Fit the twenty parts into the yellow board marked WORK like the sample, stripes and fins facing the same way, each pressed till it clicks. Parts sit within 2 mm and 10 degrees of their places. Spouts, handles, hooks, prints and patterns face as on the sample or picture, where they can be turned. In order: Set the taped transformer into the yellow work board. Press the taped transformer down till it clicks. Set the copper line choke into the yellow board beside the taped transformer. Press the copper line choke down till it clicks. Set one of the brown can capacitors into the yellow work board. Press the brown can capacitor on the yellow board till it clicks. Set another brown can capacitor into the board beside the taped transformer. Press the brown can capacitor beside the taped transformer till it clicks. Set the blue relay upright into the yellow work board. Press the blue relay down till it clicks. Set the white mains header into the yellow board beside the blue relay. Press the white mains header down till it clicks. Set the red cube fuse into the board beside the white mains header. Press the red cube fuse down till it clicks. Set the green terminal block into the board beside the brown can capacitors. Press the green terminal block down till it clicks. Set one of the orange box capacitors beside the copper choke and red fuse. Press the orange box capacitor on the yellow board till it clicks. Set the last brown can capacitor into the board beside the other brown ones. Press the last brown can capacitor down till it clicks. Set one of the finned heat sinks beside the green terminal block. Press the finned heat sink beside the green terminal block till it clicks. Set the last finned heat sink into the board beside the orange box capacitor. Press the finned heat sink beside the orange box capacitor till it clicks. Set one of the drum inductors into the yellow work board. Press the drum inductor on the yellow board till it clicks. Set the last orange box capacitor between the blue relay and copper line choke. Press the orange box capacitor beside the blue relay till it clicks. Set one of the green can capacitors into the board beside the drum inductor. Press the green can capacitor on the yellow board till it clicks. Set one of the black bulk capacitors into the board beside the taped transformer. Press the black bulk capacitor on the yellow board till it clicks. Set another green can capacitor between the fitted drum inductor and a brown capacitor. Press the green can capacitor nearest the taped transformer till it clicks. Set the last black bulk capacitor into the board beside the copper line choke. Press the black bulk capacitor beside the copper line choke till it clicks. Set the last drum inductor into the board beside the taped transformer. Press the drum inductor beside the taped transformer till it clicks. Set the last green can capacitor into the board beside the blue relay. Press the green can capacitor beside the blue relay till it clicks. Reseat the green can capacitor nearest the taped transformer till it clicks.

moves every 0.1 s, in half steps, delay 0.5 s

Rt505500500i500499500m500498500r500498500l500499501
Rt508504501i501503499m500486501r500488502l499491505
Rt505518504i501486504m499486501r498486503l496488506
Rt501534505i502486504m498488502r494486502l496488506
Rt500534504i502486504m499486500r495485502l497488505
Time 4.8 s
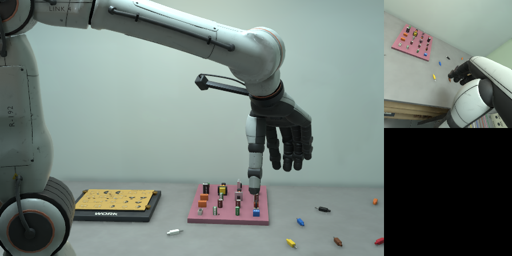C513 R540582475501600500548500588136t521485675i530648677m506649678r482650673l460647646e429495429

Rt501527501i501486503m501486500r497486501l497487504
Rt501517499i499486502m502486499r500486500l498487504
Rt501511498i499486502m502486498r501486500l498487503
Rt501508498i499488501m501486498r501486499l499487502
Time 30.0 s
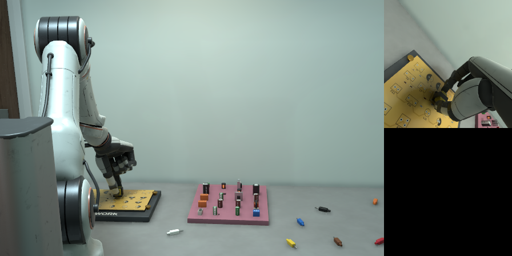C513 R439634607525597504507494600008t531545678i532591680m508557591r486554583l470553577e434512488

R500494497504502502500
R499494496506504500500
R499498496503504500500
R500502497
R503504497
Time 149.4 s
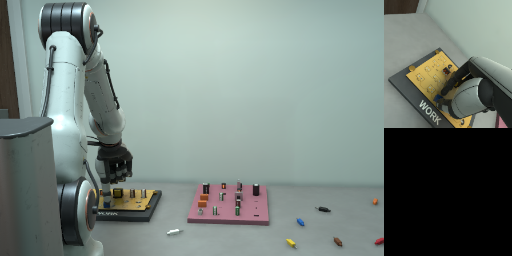C513 R434636588500600492488508599000t530551678i531584679m508557591r486554583l470553577e442506479

R510506497510502534500
R510506497508504535500t499500499
R509508498508502535500t500499499i500499500
R509510498507502536500t501498499i500498500
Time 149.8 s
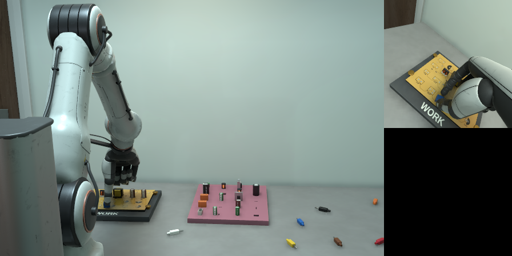C513 R435637587481598494490504599000t530551678i531584679m508557591r486554583l470554577e446507481

R509512498505502537500t501499500
R506512498503500531500t501500500
R503510497502500524500t501503501i500498500
R500504497502500514500
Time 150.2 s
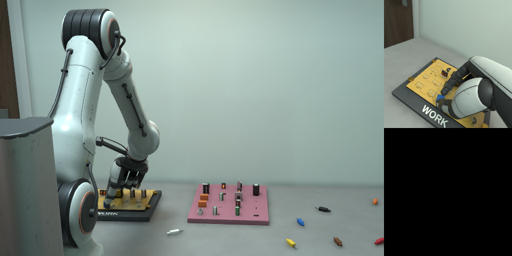C513 R436638588458591501491495600000t529551677i531584679m508557591r486553583l470554577e453511485

R499502496t501504501
Rt501506499
hold
Rt500498500i500503500
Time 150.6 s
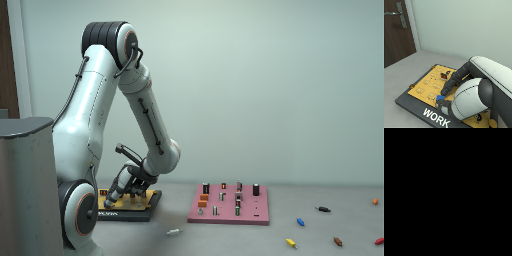C513 R436639588438578504494490599000t531549677i531583679m508557591r486553583l470553577e460517491

Rt500495500
Rt500493501i500503500
Rt500496500i500503500
Rt499502500i499503500
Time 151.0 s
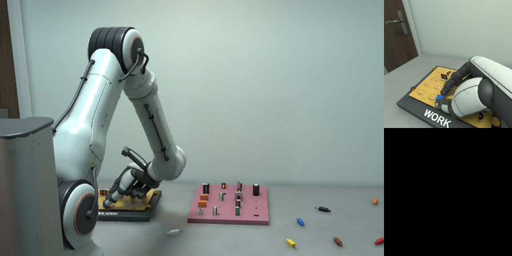C513 R436640588434575505494489599000t532551678i532584680m508557591r486553583l470553577e461518492

Rt498505499i499503500
Rt498505499i499503500
Ri499503500
Rt499502499i499503500
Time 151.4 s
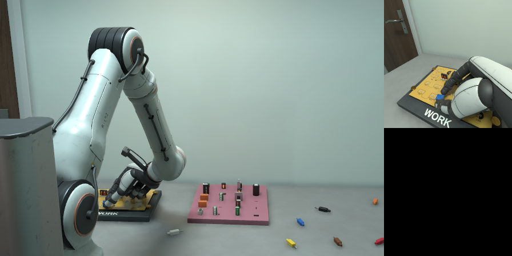C513 R436640588435575505494489599005t532545679i532587680m508557591r486553583l470554577e461518492

Ri500503500
hold
hold
Ri500500499
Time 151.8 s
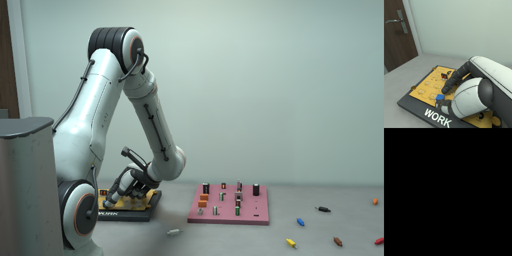C513 R436640588435576505494489599003t530549678i530591680m508557591r486553583l470553577e461518492

Ri500498498
R500496494
R501496492
R499494493500500494500
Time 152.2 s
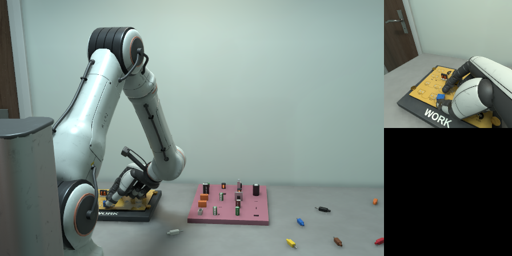C513 R436640588435576505494489599003t530551677i530594680m508557591r486553583l470554577e461518492

R497492497498500486500
R493490498496500477500
R492490496496500470500
R492488499495500465500
R490488501493500464500
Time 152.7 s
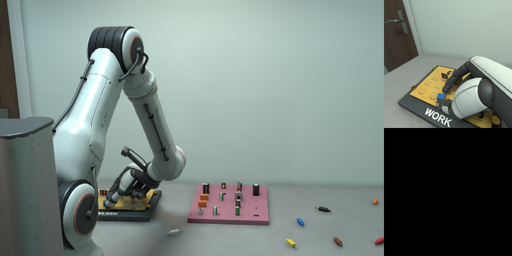C513 R436640587435576505494489599002t530551677i530592678m508557591r486553583l470554577e460517491

R490490501492498465500
R492490499492498465500
R493490501493498467500
R492492499494498471500
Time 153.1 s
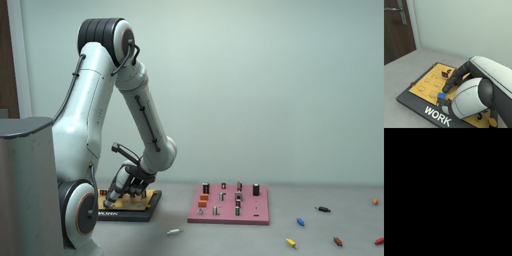C513 R436639587450586503493493599002t530551677i530592678m508557591r486553583l470553577e454511485

R493494501495496473500
R493496501495496475500
R494496500496498477500
R494496500498498478500
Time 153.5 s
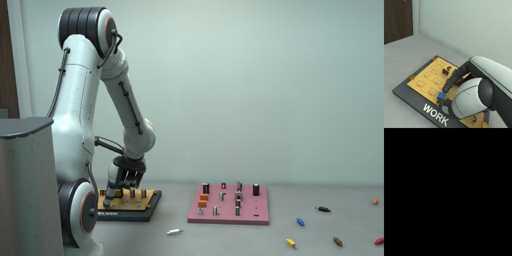C513 R435637587473596497492501600002t529551677i530592678m508557591r486553583l470554577e446507480

R495496497499496480500
R495496497500496479500
R495496497502498477500
R496498498502498477500
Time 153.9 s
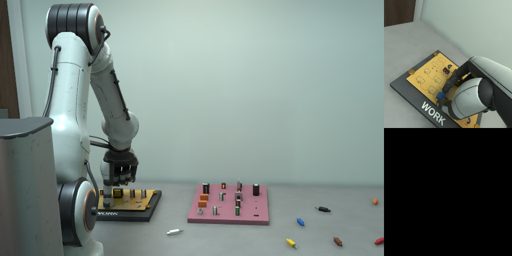C513 R434637587493599493490507599002t529551677i530592678m508557591r486553583l470554577e442506479

R496500498503496479500
R495500497503496479500
R493498495503498479500
R495498497506498476500
